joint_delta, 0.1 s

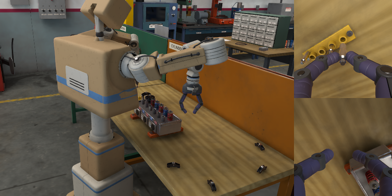R joints 126 58 -121 132 -78 14 30, 291 -350 202, 0 0 -100, -65 76 0, 28, tips 0 -22 146, 0 22 146. L joints 101 20 -126 55 -62 28 -8, 528 290 135, 6 -8 -99, 75 66 -1, 7, tips 0 12 146, 0 -12 146. Torso joints 595. Base. Camera -730 -1066 750, 66 66 -37, 71 -70 3

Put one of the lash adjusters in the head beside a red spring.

R500500500500500500500499t500499500i500500500 L500500500500500500500493t500492497i500513495 B500500495
